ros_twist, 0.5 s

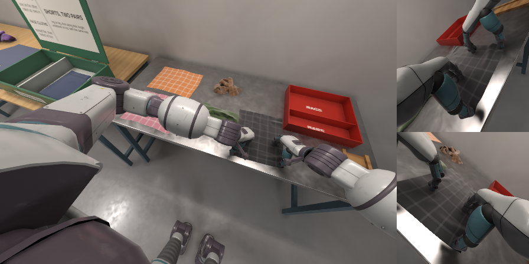R 582 -215 21, 3 0 -100, 94 33 3, 88, tips 21 2 153, 30 110 154, 6 110 154. L 544 -32 20, 2 -1 -100, -88 47 -2, 88, tips 21 -2 153, 30 -111 155, 5 -111 155. Base. Head 24 57. Camera 156 28 670, 49 22 -84, 41 -91 0

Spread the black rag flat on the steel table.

right_twist: {linear: {x: -0.009, y: -0.003, z: 0.000}, angular: {x: 0.00, y: 0.00, z: 0.00}}
right_gripper: {position: 0.104}
right_thumb: {thumb_x: 0.000, thumb_y: -0.012, thumb_z: 0.000}
right_index: {index_x: 0.000, index_y: 0.012, index_z: 0.000}
right_middle: {middle_x: 0.000, middle_y: 0.012, middle_z: 0.000}
left_twist: {linear: {x: -0.006, y: 0.003, z: -0.001}, angular: {x: 0.00, y: 0.00, z: 0.00}}
left_gripper: {position: 0.096}
left_thumb: {thumb_x: 0.000, thumb_y: 0.004, thumb_z: -0.002}
left_index: {index_x: 0.000, index_y: -0.006, index_z: 0.000}
left_middle: {middle_x: 0.000, middle_y: -0.006, middle_z: 0.000}
cmd_vel: {linear: {x: 0.000, y: 0.000}, angular: {z: 0.000}}
head: {pan: 0.00, tilt: 0.00}
